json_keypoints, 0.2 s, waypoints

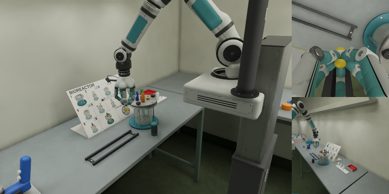R 509 195 229, 0 0 -100, -56 -83 0, 14, tips 0 -16 145, 15 -5 145, 9 12 146, -8 12 145, -14 -5 146. Base. Camera -220 911 673, 59 -71 -38, -78 -63 -4
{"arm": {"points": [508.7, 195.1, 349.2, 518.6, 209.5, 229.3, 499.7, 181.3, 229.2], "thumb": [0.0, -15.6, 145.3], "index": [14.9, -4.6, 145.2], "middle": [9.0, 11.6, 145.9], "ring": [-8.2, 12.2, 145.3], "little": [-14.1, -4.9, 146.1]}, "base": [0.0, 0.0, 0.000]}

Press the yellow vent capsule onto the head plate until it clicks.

{"arm": {"points": [516.1, 144.5, 370.2, 522.4, 152.7, 250.3, 510.5, 136.6, 250.2], "thumb": [0.0, 3.3, 133.1], "index": [-11.1, 1.4, 126.2], "middle": [-8.8, -11.1, 126.3], "ring": [5.9, -9.8, 127.3], "little": [13.0, 5.9, 125.1]}}
